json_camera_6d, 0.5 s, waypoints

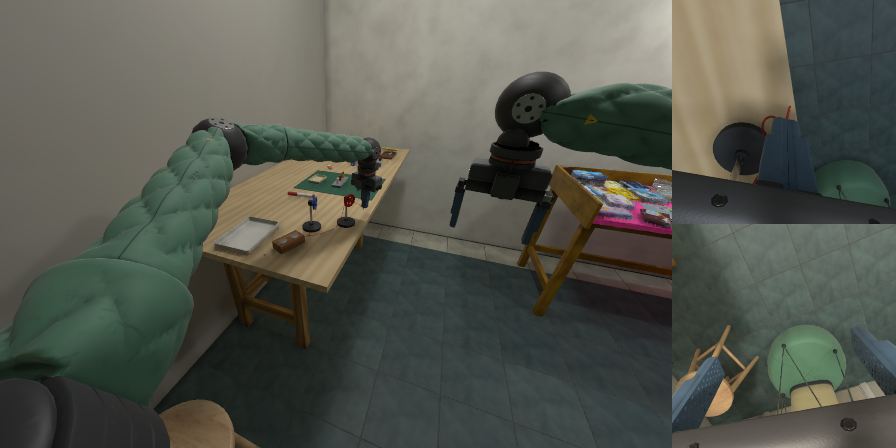R 286 7 480, 1 86 50, 86 25 -44, 110. L 113 -76 1000, 0 86 51, 72 35 -60, 0. Camera 510, 0 -86 -51
{"right": {"position": [0.286, 0.007, 0.480], "rotation": [0.505, -0.436, 0.744, 0.863, 0.251, -0.439], "gripper": 0.110}, "left": {"position": [0.113, -0.076, 1.000], "rotation": [0.698, -0.365, 0.616, 0.717, 0.351, -0.603], "gripper": 0.000}}

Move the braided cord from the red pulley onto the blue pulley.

{"right": {"position": [0.286, 0.007, 0.480], "rotation": [0.506, -0.437, 0.744, 0.863, 0.252, -0.439], "gripper": 0.110}, "left": {"position": [0.057, -0.225, 0.872], "rotation": [0.697, -0.364, 0.618, 0.717, 0.350, -0.603], "gripper": 0.000}}
